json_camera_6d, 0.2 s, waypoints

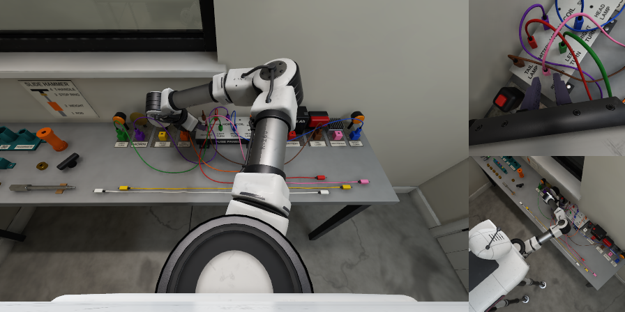R -136 -122 771, 41 13 90, 71 58 -40, 24. Base. Head 0 55. Camera 1449, 0 -57 -82
{"arm": {"position": [-0.136, -0.122, 0.771], "rotation": [0.579, -0.802, -0.145, 0.707, 0.583, -0.401], "gripper": 0.024}, "base": [0.000, 0.000, 0.000], "head": [0.000, 0.959]}

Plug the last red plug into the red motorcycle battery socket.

{"arm": {"position": [-0.143, -0.132, 0.725], "rotation": [0.643, -0.751, -0.150, 0.637, 0.633, -0.440], "gripper": 0.024}, "base": [0.000, 0.000, 0.000], "head": [-0.002, 0.959]}
